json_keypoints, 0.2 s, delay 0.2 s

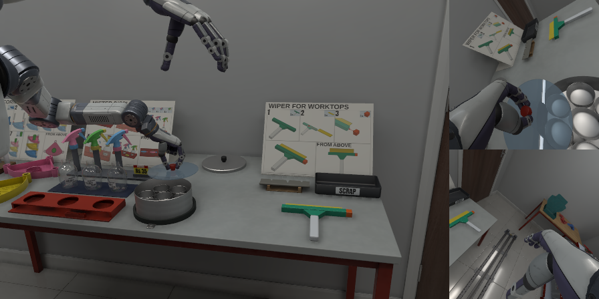R 582 113 508, 0 0 -100, 100 0 0, 96, tips 15 -12 123, 21 106 124, 4 106 125, -13 107 122, -28 104 102. L 356 540 119, 0 0 -100, -85 -52 0, 16, tips 15 -32 124, 23 -62 125, 6 -63 125, -10 -42 56, -22 -42 51. Base. Camera 788 -594 583, -20 92 -33, 98 20 -4
{"right": {"points": [581.6, 113.2, 628.0, 523.5, 113.1, 508.0, 639.5, 113.1, 507.9], "thumb": [14.9, -12.0, 123.1], "index": [21.1, 105.6, 124.2], "middle": [3.9, 106.3, 125.3], "ring": [-12.6, 106.7, 121.6], "little": [-28.2, 104.3, 102.2]}, "left": {"points": [356.5, 539.2, 238.6, 341.1, 530.4, 118.6, 371.6, 549.1, 118.7], "thumb": [15.2, -31.9, 124.5], "index": [23.4, -62.4, 124.9], "middle": [6.4, -63.0, 125.2], "ring": [-10.3, -42.0, 56.5], "little": [-21.8, -41.9, 51.2]}, "base": [0.0, 0.0, 0.000]}

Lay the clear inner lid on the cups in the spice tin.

{"right": {"points": [581.6, 113.0, 627.7, 523.7, 112.9, 507.7, 639.7, 112.9, 507.7]}, "left": {"points": [355.6, 458.2, 235.8, 346.5, 453.7, 115.7, 365.3, 462.9, 115.8], "thumb": [17.0, -49.0, 118.4], "index": [22.0, -54.7, 122.3], "middle": [6.1, -53.4, 121.5], "ring": [-10.5, -42.2, 56.3], "little": [-21.4, -42.0, 51.2]}}
